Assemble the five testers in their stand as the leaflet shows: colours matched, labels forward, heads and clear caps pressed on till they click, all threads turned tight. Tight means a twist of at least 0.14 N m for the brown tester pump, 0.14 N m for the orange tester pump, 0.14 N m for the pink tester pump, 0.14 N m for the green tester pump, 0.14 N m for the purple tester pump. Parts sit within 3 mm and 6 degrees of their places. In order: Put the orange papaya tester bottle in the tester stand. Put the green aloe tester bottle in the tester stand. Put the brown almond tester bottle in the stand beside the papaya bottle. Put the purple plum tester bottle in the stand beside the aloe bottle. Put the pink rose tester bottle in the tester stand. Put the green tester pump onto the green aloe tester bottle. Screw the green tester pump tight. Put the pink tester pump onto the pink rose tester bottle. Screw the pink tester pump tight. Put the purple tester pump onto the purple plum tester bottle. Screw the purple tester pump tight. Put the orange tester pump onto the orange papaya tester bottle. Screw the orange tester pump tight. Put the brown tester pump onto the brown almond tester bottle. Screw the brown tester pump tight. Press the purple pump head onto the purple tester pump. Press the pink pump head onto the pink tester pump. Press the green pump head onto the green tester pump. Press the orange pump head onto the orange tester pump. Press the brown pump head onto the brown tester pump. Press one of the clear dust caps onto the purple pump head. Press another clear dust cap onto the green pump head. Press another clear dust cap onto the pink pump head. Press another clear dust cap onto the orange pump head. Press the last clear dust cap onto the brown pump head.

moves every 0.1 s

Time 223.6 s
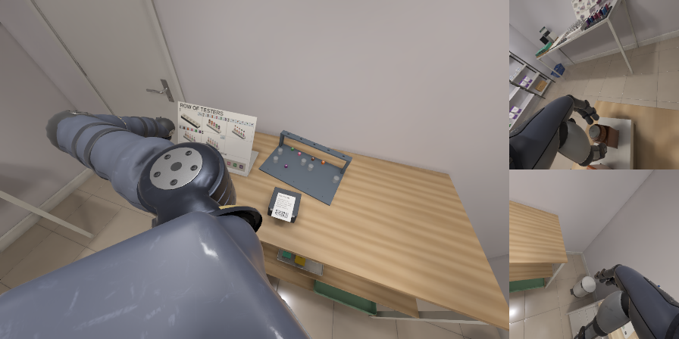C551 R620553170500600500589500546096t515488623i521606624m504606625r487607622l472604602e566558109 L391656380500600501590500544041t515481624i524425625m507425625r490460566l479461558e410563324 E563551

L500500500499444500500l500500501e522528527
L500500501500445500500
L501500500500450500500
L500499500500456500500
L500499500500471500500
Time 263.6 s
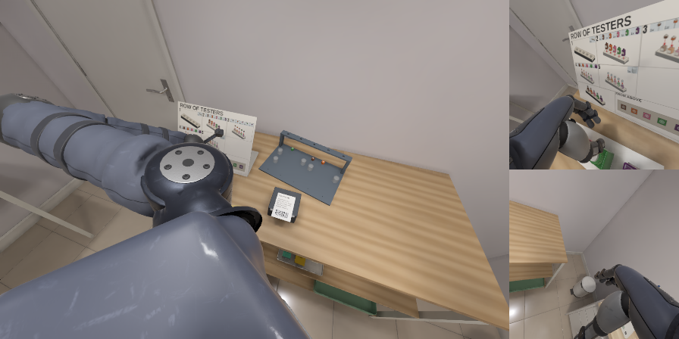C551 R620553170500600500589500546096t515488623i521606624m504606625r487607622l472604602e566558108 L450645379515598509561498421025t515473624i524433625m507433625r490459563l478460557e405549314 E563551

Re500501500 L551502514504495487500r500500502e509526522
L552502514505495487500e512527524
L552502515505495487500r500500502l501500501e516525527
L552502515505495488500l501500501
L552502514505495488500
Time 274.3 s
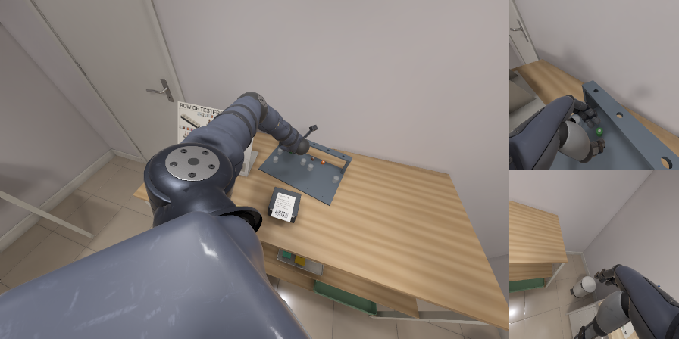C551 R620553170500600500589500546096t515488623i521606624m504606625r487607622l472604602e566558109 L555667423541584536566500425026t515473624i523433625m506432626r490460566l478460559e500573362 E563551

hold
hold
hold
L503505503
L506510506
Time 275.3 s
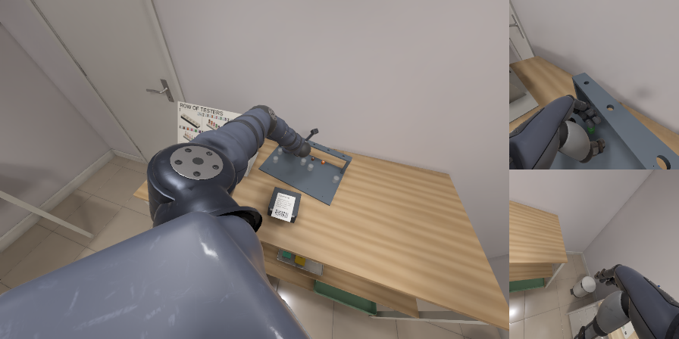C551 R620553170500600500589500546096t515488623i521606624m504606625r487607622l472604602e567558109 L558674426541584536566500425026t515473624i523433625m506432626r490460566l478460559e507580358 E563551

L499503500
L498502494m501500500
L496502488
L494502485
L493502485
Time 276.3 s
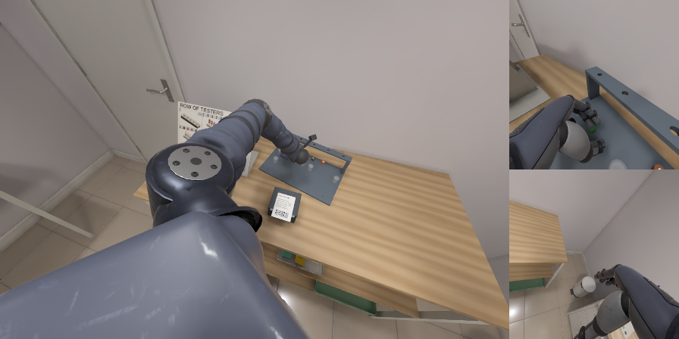C551 R620553170500600500589500546096t515488623i521606624m504606625r487607622l472604602e567558109 L555675417541584536566500425026t515473624i523433625m506433625r490460566l478460559e503577361 E563551

L500490500
L500492500
hold
L500499500
hold
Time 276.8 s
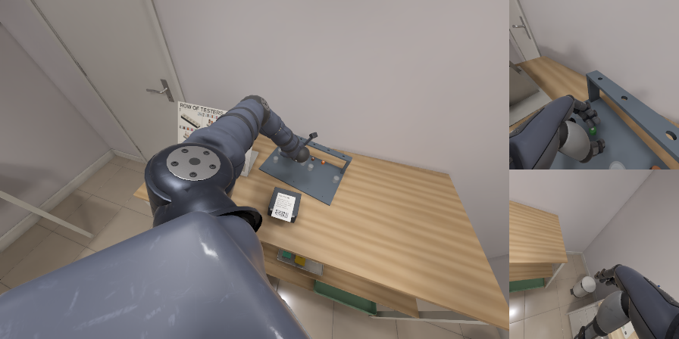C551 R620553170500600500589500546096t515488623i521606624m504606625r487607622l472604602e567558109 L555672417541584536566500425026t515473624i523433625m506433625r490460566l478460559e501575362 E563551

L500499501499500501500
L499493502496502504500
L498485503493505509500e491489505
L496485505488509516500e491488504
L496489507485512522500
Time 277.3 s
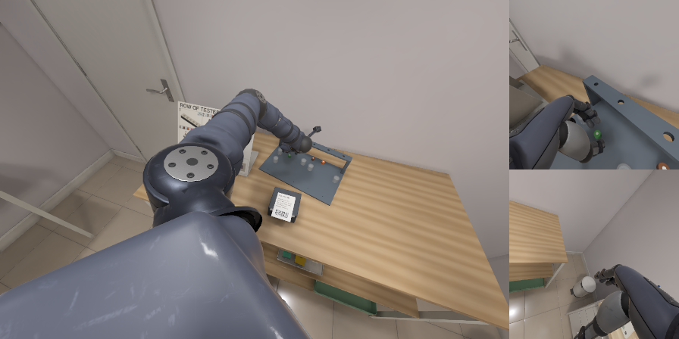C551 R620553170500600500589500546096t515488623i521606624m504606625r487607622l472604602e567558109 L553667418528594521559501419026t515473624i523433625m506433625r490460566l478460559e499571363 E563551

L496494508484513524500
L498499507485513524500
L499506504490509517500
L499512501495505509500
L499510500498502504500
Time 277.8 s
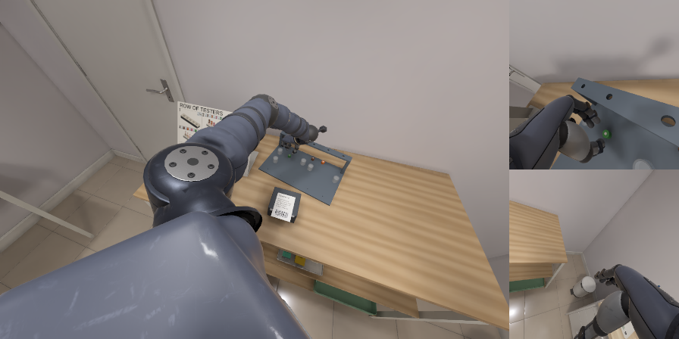C551 R620553170500600500589500546096t515488623i521606624m504606625r487607622l472604602e566558109 L551670420500600500545500411026t515473624i523433625m506433625r490460566l478460559e507573360 E563551

hold
hold
hold
L500509501
L501518502
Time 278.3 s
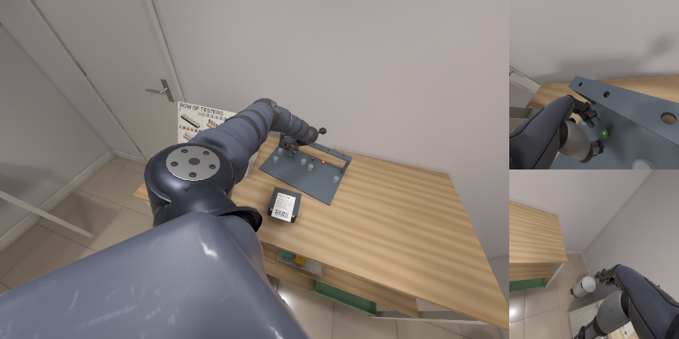C551 R620553170500600500589500546096t515488623i521606624m504606625r487607622l472604602e567558109 L551672420500600500545500411026t515473624i523433625m506433625r490460566l478460559e509575359 E563551

L501523501
L500520501
L500512500
hold
hold
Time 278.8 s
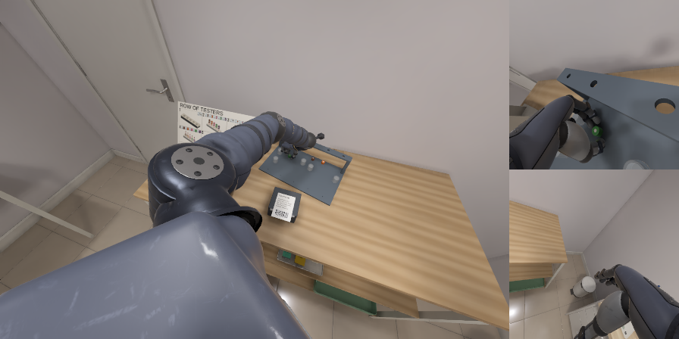C551 R620553170500600500589500546096t515488623i521606624m504606625r487607622l472604602e567558109 L551679420500600500545500411026t515473624i523433625m506433625r490460566l478460559e513583355 E563551

hold
Lt500496500i500502500m500504500
Li500503500
Lt500496500m500505500
Lt500496500i500503500m500505500
Lt500496500i500503500m500505500
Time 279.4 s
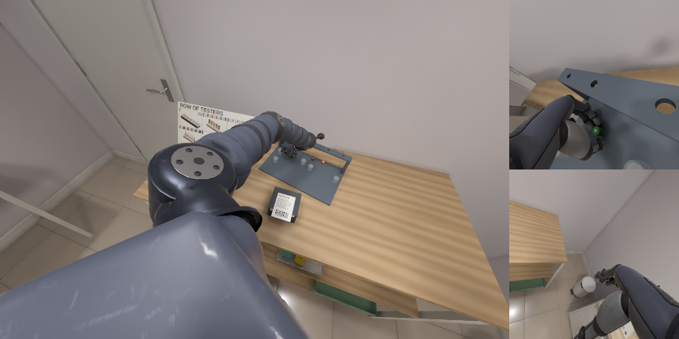C551 R620553170500600500589500546096t515488623i521606624m504606625r487607622l472604602e567558109 L551679420500600500545500411017t515469624i523436625m506438625r490460566l478460559e513583355 E563551

Lt500496500i500503500m500505500
Lt500496500i500503500m500505500
Lt500501500i500504500m501500500
Lm500499500
Lt500495499i500501500m500503499
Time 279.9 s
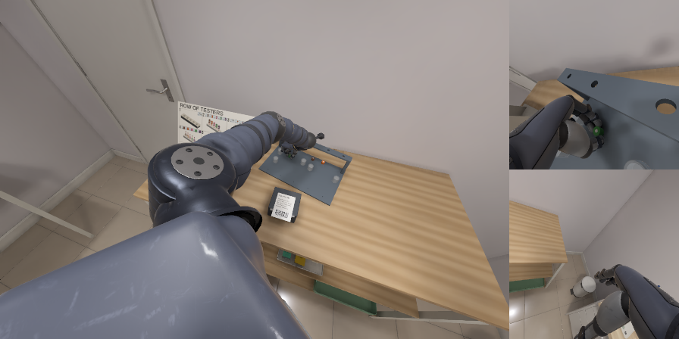C551 R620553170500600500589500546096t515488623i521606624m504606625r487607622l472604602e567558109 L551679420500600500545500411013t515468625i524440625m507441626r490460566l478460559e513583355 E563551

Lt501486496i499502499m499507498r500500497l501500498
Lt502485496
L499498500t502486496i499505498m500507497l501500497
L499489500t501487496i499507498r500500497
L498476500m500508496l501500498
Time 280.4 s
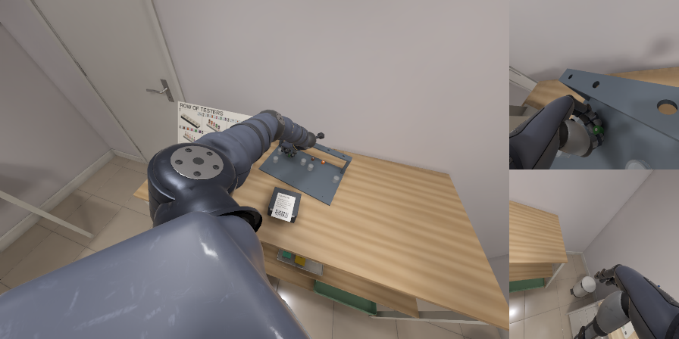C551 R620553170500600500589500546096t515488623i521606624m504606625r487607622l472604602e567558109 L551677420500600500545500411009t516464624i524439625m507443626r490460563l479460557e512581356 E563551

L492463495r500500497l500500498
L482457489500499500500t500486495i499508497r500500497l500500498
L469464482500497500500l500500498
L460475477500496500500t500484494m499509496r500499497l500499498e447478513
L455485474499496501500t500482493i498509497l500499498
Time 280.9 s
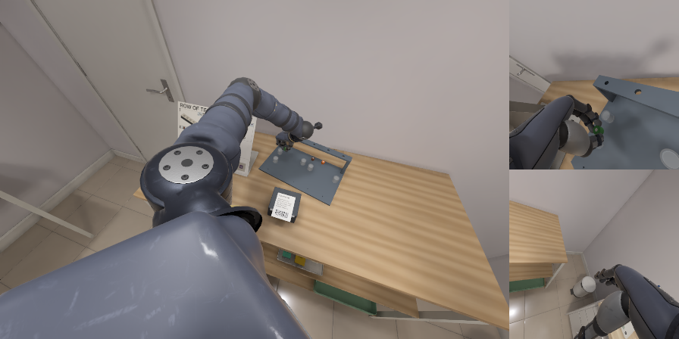C551 R620553170500600500589500546096t515488623i521606624m504606625r487607622l472604602e567558109 L542660415500600501547501412008t516464624i524440625m507443625r490460560l479460554e491564366 E563551

L453489473499496501500t500481493m499510495r500499498l500499498
L452492472500495501500t500482493r500499498
L453492471500495500500l500499499
L453492471499496501500
L452491473499496501500r500499499
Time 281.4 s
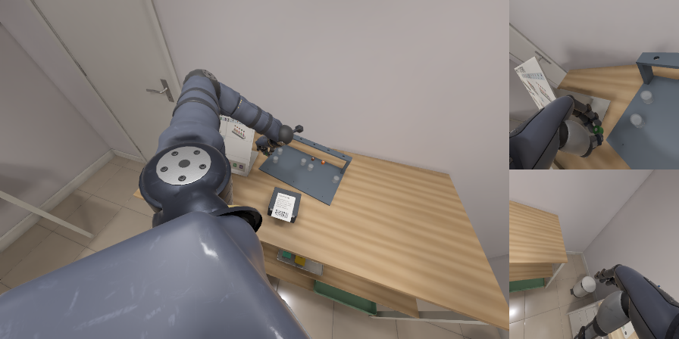C551 R620553170500600500589500546096t515488623i521606624m504606625r487607622l472604602e567558109 L515654398499600501555501416008t516464624i524439625m506443625r490458556l478458551e465559365 E563551

L452491474500495501500
L452491475500495500500
L451491476500495501500
L450490477500495501500
L450490478499494501500
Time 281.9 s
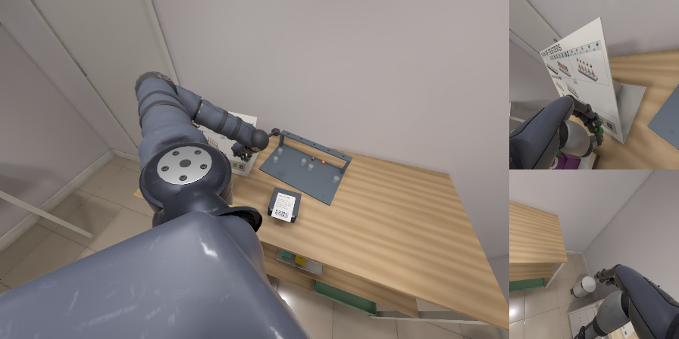C551 R620553170500600500589500546096t515488623i521606624m504606625r487607622l472604602e567558109 L491649386498600502561502421008t516464624i524439625m506443625r490458556l478458551e439557355 E563551

L450489479499494501500
L450489481500494501500t499485495i499509497m500508496r500499500
L450489482500494500500t499489496i499507498m500507497e459491461
L449488483500494500500e462490457
L449489483500494501500t499488496e465485456
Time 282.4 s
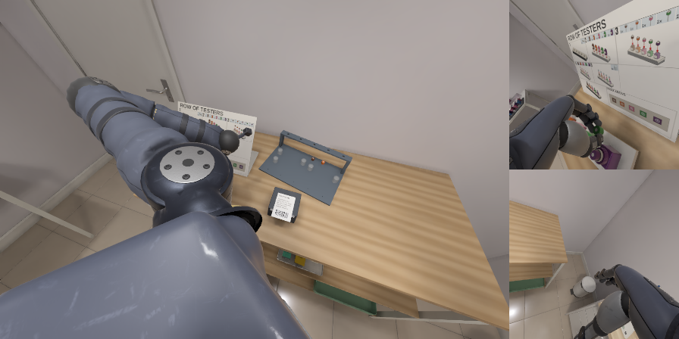C551 R620553170500600500589500546096t515488623i521606624m504606625r487607622l472604602e567558109 L465643376497600501570502428008t515464624i524440625m506443625r490457556l478458551e417552335 E563551

L451496484500494501500e474486461
L457505485500495501500e481488469
L473515491500497501500e492497487
L489520497
L499515501
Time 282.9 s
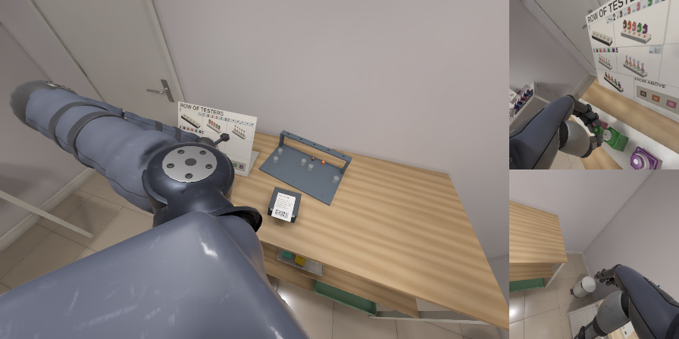C551 R620553170500600500589500546096t515488623i521606624m504606625r487607622l472604602e567558109 L444645369496600501575504434008t515465624i524440625m506443625r490457556l478458551e410548325 E563551

hold
hold
hold
L500500499
hold
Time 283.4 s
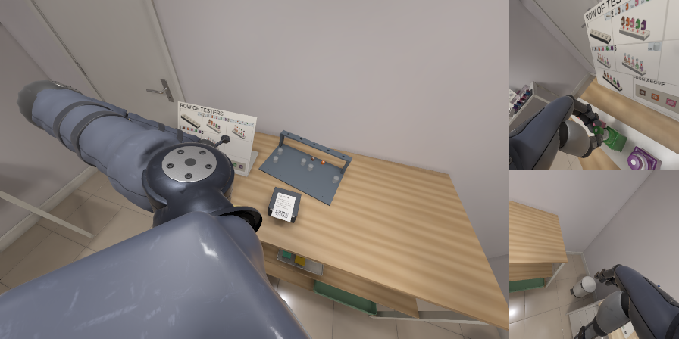C551 R620553170500600500589500546096t515488623i521606624m504606625r487607622l472604602e567558109 L444648369496600501575504434008t515465624i524440625m506443625r490457556l478458551e410549326 E563551

L500501500
L499502499501500501500e503499504
L499504497501500502500e505495509
L499505498e507495511
L500504500e505496508
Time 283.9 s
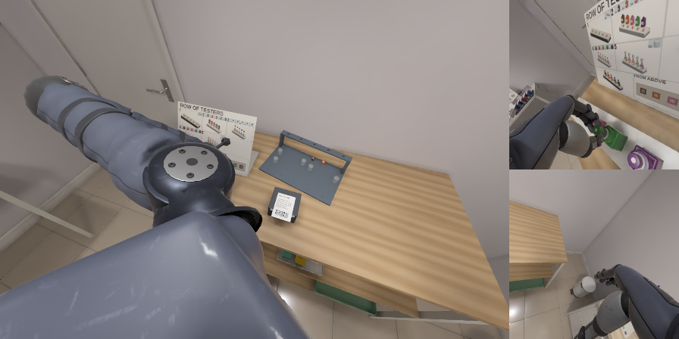C551 R620553170500600500589500546096t515488623i521606624m504606625r487607622l472604602e567558109 L444649368494600502575505434008t515465624i524440625m506443625r490457556l478458551e412548328 E563551

hold
Lt501485495i499507497m499508496
Lt501483494i498508497m499509496
Lt501481493i498509496m499510495
L500503500i498509497
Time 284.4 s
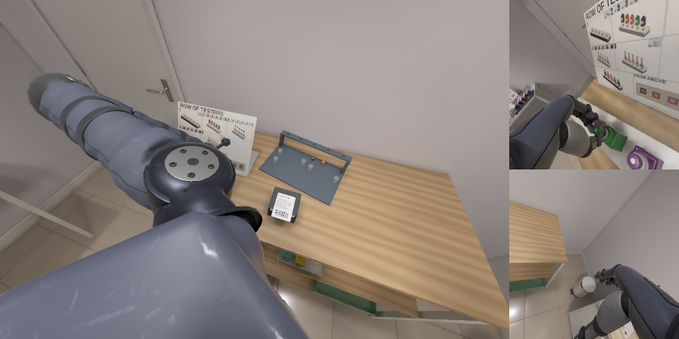C551 R620553170500600500589500546096t515488623i521606624m504606625r487607622l472604602e567558109 L444650368494600502575506434008t515465624i524440625m506444625r490457556l478458551e412547329 E563551

L500506500e505499507
L500509500m500509496e508499511
L500510500e509499512
L499510500e509500511
L499508501e507498509
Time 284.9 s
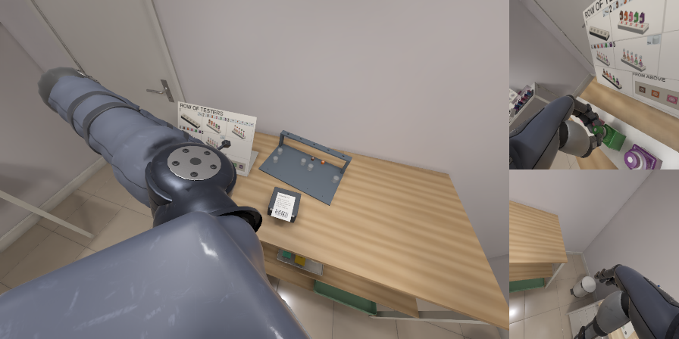C551 R620554170500600500589500546096t515488623i521606624m504606625r487607622l472604602e566558109 L444652369494600502575506434007t515464624i524440625m506444625r490457556l478458551e415546334 E563551

L500505500e506497507
L499501500e505495505
L499498500e502494501
L499496501
L500496500t501485495i499508497m500508496
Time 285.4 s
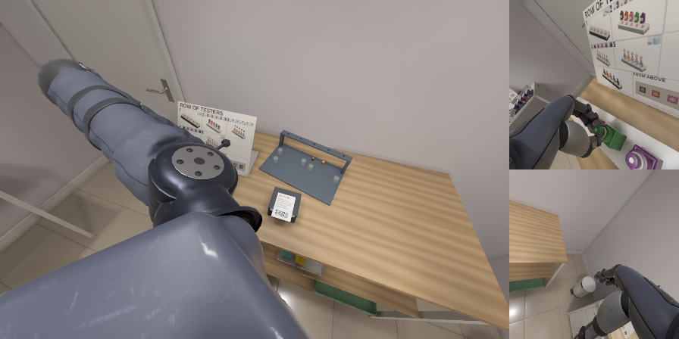C551 R620553170500600500589500546096t515488623i521606624m504606625r487607622l472604602e567558109 L444651368494600502575505434007t515464624i524440625m506443625r490457556l478458551e417543334 E563551

Lt500488497i499507498m500507497
hold
L500499500t500487496
hold
L500501501
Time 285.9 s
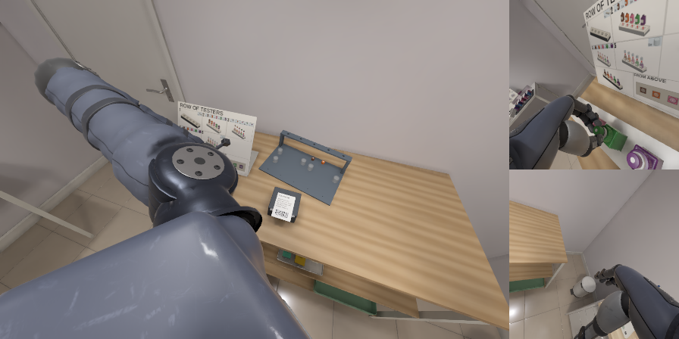C551 R620553170500600500589500546096t515488623i521606624m504606625r487607622l472604602e567558109 L444650368494600502575506434008t515465625i524440625m507443625r490457556l478458551e416543334 E563551

L500504500
L500505500
hold
Lt501486495
Lt501484494i498508497m499508496
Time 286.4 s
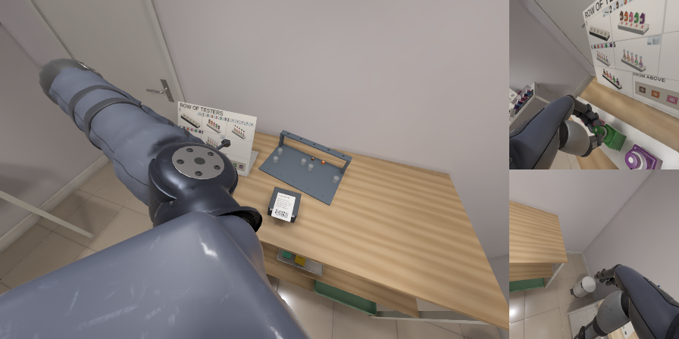C551 R620553170500600500589500546096t515488623i521606624m504606625r487607622l472604602e567558109 L444651368494600502575506434008t515464624i524440625m507443625r490457556l478458551e417543335 E563551

Lt501482494i498509497m499509496
Lt501491498i499505499m500505498
Lt500501500i501500500m501500500
L500500500t500502500i500498500m500498500
Lt500503500i500497500m500497500
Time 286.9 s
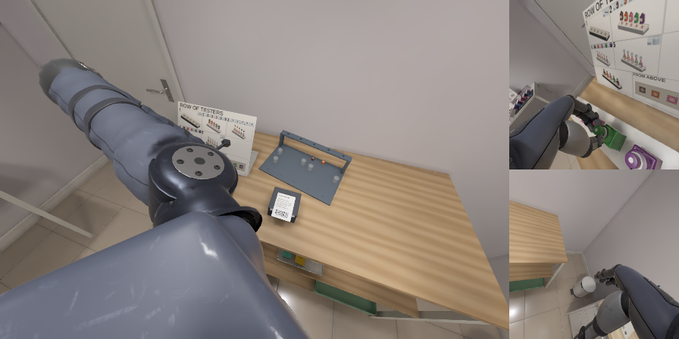C551 R620553170500600500589500546096t515488623i521606624m504606625r487607622l472604602e567558109 L444651368494600502575506434011t515466625i525439625m507442626r490457556l478458551e417543335 E563551

L500493500t500503500i500496500m500496500
L500482500t500507500i500492500m500490500r500501502l500501501
L510476501501500499500i500494500m500492500r500500504l500500503
L527477504503501497500i499498500r500501504l501502505e498502497
L542487508505501495500r500503504l501501503e507512512
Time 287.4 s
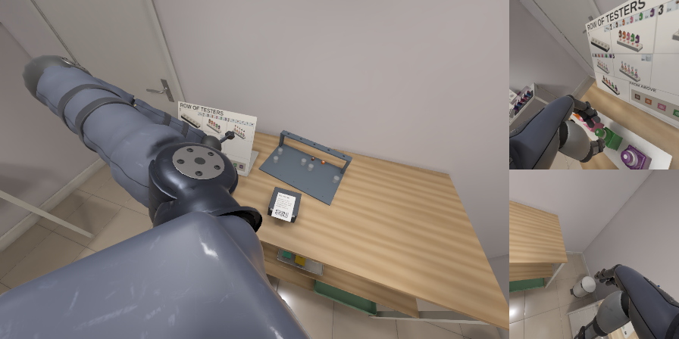C551 R620553170500600500589500546096t515488623i521606624m504606625r487607622l472604602e567558109 L449642369496600504575505434026t515473625i524431625m507433626r490457559l478459554e415541332 E563551

L550499511506501494500r500503504l501502504e516519525
L553508512506501493500r500501504e524522532
L554511511506502493500r500499503e531523534
L553510510506502494500r500500502l500500502
L553509509506501494500r500500502
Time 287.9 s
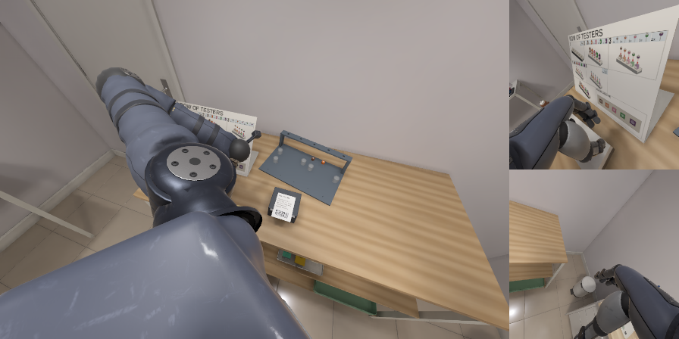C551 R620553170500600500589500546096t515488623i521606624m504606625r487607622l472604602e567558109 L480646376509598516574504432026t515474625i523433625m507432626r490460565l479461559e428552347 E563551

L553509509506501493500
L553509510506502493500
L553510511506502493500
L553510511506501493500
L552509510506501493500
